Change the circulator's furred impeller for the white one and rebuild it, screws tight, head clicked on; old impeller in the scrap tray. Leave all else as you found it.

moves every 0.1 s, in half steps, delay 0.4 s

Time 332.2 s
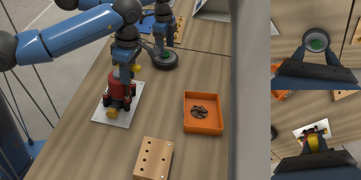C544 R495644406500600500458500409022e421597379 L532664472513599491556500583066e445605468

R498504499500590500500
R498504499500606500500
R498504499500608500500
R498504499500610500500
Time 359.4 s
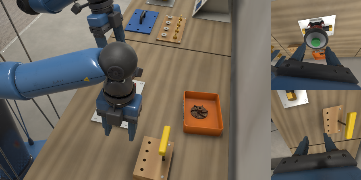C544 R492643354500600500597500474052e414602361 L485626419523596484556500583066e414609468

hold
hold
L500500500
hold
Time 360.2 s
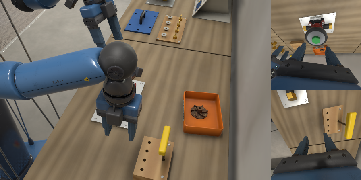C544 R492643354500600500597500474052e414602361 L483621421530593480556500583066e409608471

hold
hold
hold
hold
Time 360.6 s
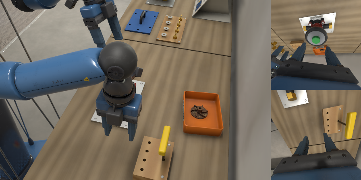C544 R492643354500600500597500474052e414602361 L483621421530593480556500583066e409608471

hold
hold
hold
hold
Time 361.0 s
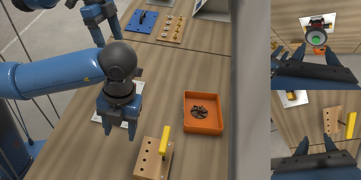C544 R492643354500600500597500474052e414602361 L483621421530593480556500583066e409608471

done
